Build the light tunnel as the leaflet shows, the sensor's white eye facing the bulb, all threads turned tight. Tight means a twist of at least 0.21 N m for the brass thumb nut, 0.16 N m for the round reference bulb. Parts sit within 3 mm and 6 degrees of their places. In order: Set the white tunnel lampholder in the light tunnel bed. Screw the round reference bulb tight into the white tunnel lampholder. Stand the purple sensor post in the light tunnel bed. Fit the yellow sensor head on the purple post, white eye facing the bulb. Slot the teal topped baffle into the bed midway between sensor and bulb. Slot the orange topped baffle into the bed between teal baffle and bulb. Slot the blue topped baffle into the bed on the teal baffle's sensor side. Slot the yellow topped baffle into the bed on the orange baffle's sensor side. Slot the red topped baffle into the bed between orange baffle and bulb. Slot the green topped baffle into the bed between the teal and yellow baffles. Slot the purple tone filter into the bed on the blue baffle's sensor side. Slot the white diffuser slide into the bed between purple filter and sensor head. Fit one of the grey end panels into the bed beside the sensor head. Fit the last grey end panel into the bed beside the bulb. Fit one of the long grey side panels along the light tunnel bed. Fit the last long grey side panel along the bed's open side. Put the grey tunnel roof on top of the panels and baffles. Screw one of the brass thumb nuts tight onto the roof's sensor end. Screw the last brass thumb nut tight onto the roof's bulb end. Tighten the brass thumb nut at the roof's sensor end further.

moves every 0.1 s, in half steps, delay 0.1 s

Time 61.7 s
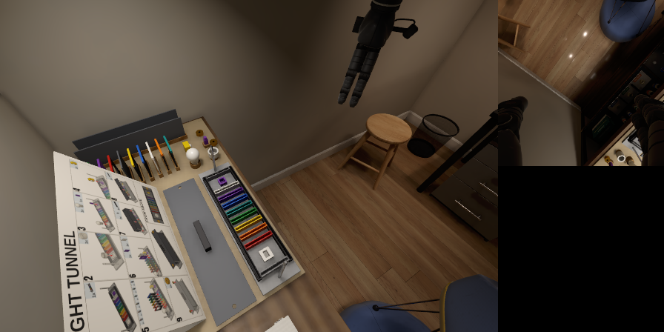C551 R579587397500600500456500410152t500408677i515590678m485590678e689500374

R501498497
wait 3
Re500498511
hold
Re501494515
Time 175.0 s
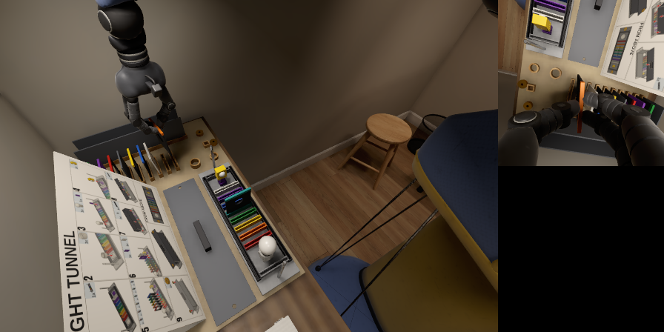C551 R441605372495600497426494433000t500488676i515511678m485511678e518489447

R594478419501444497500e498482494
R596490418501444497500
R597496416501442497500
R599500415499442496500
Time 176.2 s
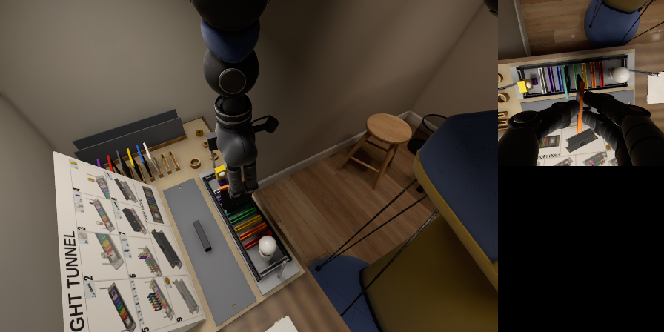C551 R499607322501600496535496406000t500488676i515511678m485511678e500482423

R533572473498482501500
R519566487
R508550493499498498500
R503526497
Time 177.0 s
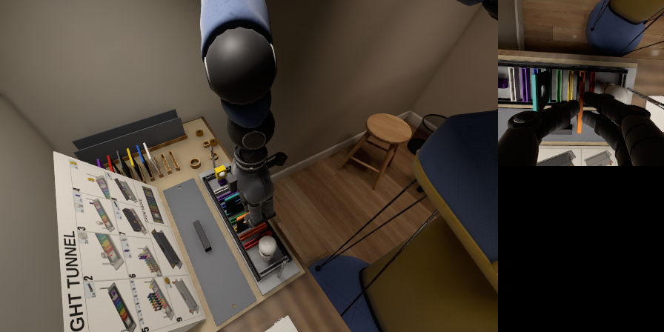C551 R506625316503600496548495412000t500488676i515511678m485511678e491494415

R504498499
R507500495503500503500e494494489
R507500495506500504500
R507498495506498504500
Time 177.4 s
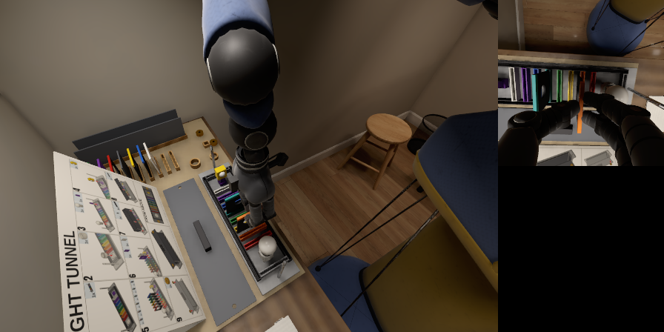C551 R506625316502600497548496412000t500488676i515511678m485511678e490494413

R509498495506498504500
R509500497505500502500
R508500497505500502500
R505500496506500504500
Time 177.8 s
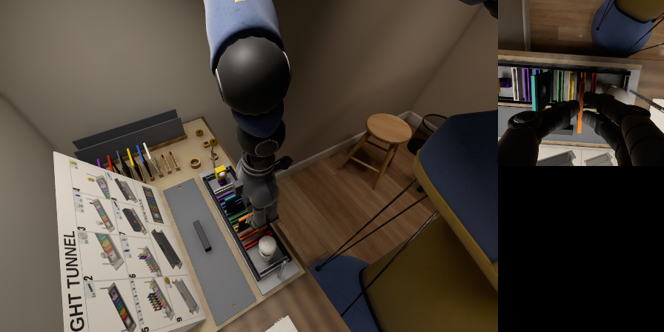C551 R507626316499600501548501412000t500488676i515511678m485511678e488493408

R505504496
R505508496
R504508499
R502508499
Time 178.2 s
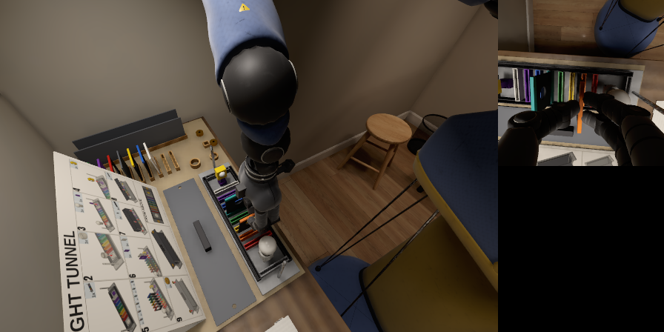C551 R507627315497600503548504412000t500488676i515511678m485511678e486493404

R502508499
R503508497
R503508497
R503508497
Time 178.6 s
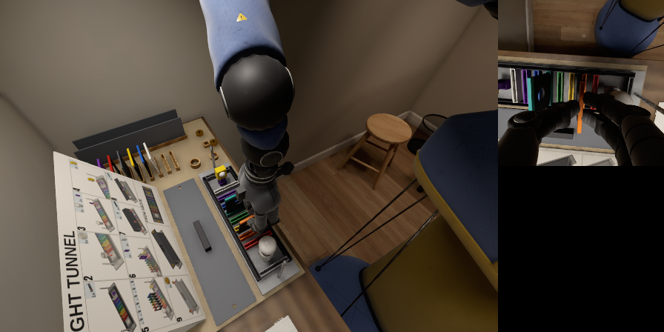C551 R507629315497600504548504412000t500488676i515511678m485511678e485495403

R501508497
R502508499
R504504499
hold
